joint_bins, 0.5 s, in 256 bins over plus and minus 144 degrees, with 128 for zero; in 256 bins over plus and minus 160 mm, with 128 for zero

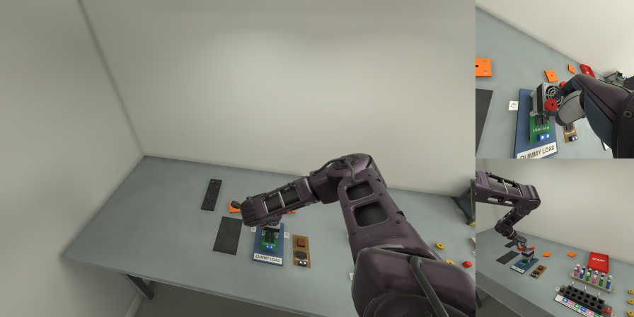R joints 73 46 -119 99 41 -80 144, 445 -286 109, 0 1 -100, 36 -93 -1, 10, tips 13 24 104, 13 56 105, 6 37 54, -9 36 48, -18 35 44. Torso joints 878. Base. Camera 128 -37 758, 69 -30 -66, -41 -91 0

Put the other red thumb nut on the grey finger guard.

136 119 115 118 152 132 144 46 127 119 130 128 136 130 128 128 128 128 128 128 128 128 128 128 128 128 128
